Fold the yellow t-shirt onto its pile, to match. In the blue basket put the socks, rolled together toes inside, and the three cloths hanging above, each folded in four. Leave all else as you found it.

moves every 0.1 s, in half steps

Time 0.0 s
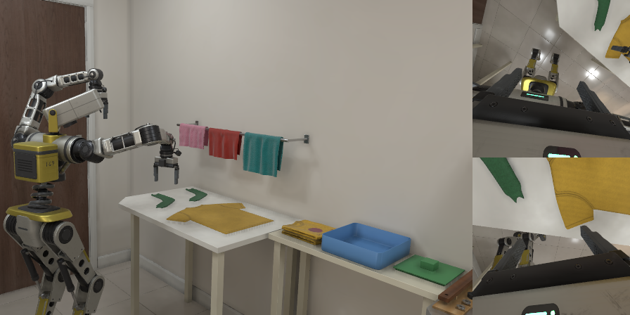C509 R415619772500600500591500460110e410551701 L321542788500600500591500460110e252507792

hold
R502494494500506500500
R505482486500514498500
R508468477502522494500
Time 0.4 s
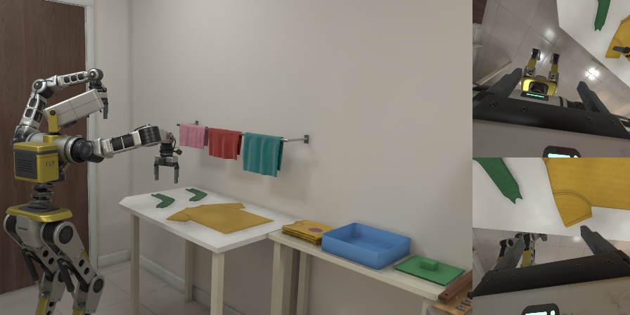C509 R416616770501600500588499453110e410552699 L321542788500600500591500460110e252507792

R510458469503530492500
R513452463502536494500
R515452461500538494500
R515452461500538494500
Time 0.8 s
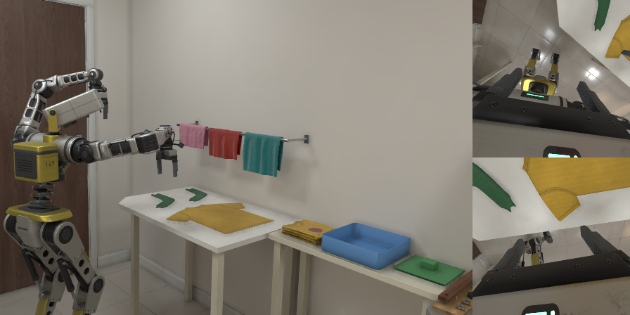C509 R419606762507600502573496432110e409558691 L321542788500600500591500460110e252507792

R515450461501536492500
R515450461503536492500e482480473
R513450459503538492500
R513450459500538494500
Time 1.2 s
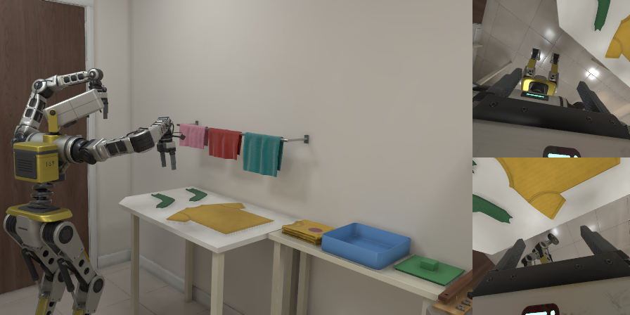C509 R422595754512599501552494414110e406556684 L321542788500600500591500460110e252507792

R513452461500536494500
R515452461501536492500e468454476
R515450461503536492500e458442475
R513448461503536492500e460450477
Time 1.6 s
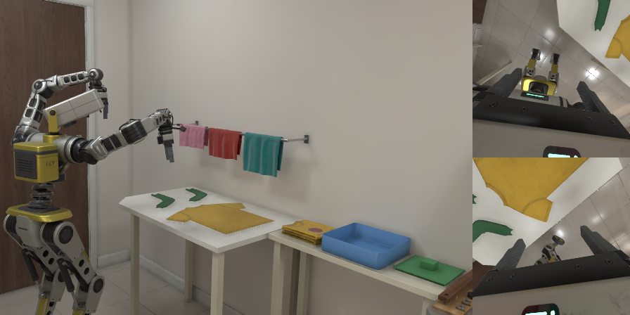C509 R425585745518598498526494404110e399546678 L321542788500600500592500460110e252507792

R513450461503536492500
R515452461502536494500
R515452461502538494500e461456489
R513450461503538492500e455448491
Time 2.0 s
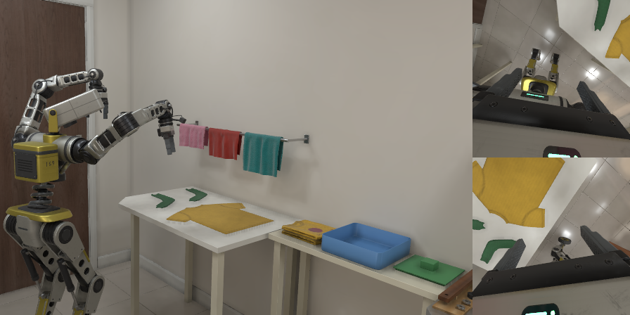C509 R428574737521598495499495400110e391538675 L321542788500600500591500460110e252507792

R511450461501536492500e460458493
R513450461503536492500
R515452461502536494500
R513452463502534494500
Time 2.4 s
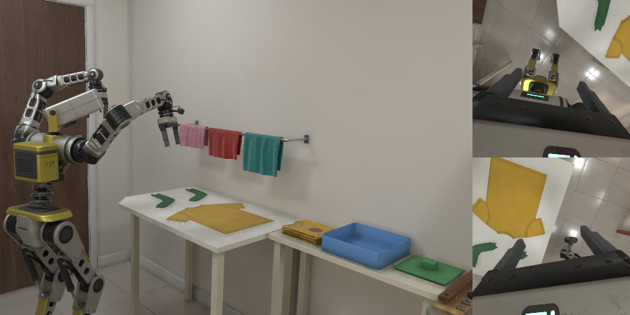C509 R430564729524597491472498404110e384531673 L321542788500600500591500460110e252507792

R510456467500532494500
R508464471500526494500
R508474477500520496500
R505484484500514496500
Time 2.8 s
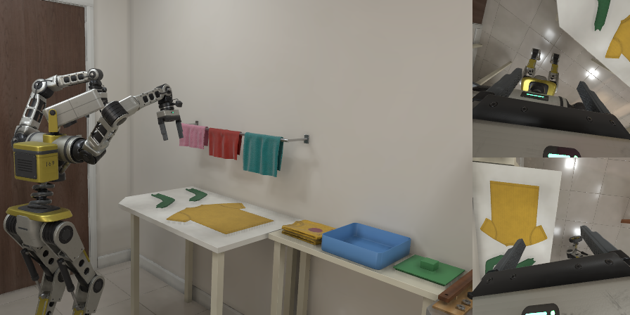C509 R432557723526596487455500411110e380528673 L321542788500600500591500460110e252507792

R502492494500506498500
R500498500
hold
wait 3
B500500496
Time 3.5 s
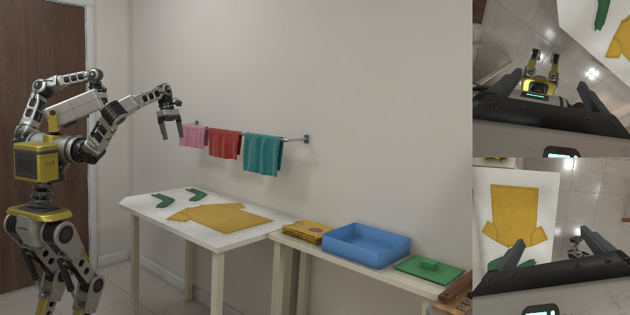C509 R432556723526596487454500411110e380527674 L321542788500600500591500460110e252507792

B500500490
B500500483
B500500477
R500500498 B500500470
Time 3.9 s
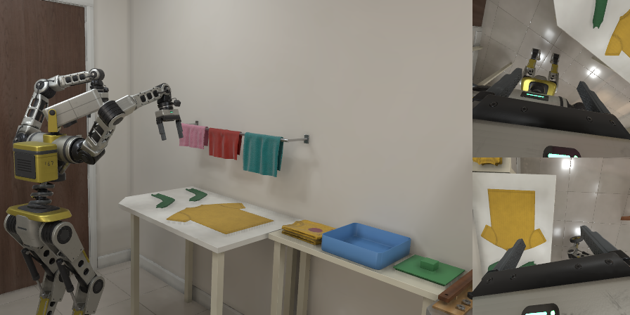C509 R432556716525596485450500413110e377527669 L324542787500600500590500456110e255507794

B500500463
B500500457
B500500452
B500500446
